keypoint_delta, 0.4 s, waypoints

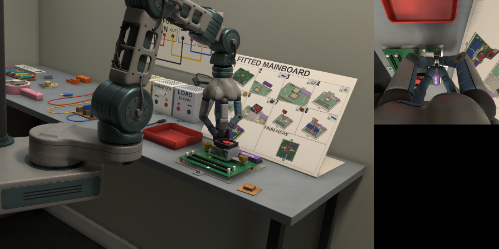R 136 396 1278, 8 100 -4, 99 -8 9, 14, tips 0 -18 157, 20 0 157, 0 15 156, -14 0 156. Base. Camera 469, 3 29 96, 100 -9 0

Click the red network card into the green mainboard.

R497503502513499502485501500t500518490i474499484m500473482r526500483 B500500500
